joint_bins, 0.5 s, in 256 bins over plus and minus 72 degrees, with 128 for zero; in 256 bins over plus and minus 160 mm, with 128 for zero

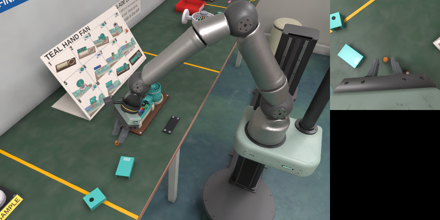R joints 68 26 11 104 16 27 -39, 380 -486 39, 39 -24 -89, -54 -84 0, 34. Torso joints 467. Base. Camera 880 -61 775, -65 -31 -69, -43 90 0

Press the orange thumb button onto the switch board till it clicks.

127 132 128 126 128 125 128 80 128 128 128 128
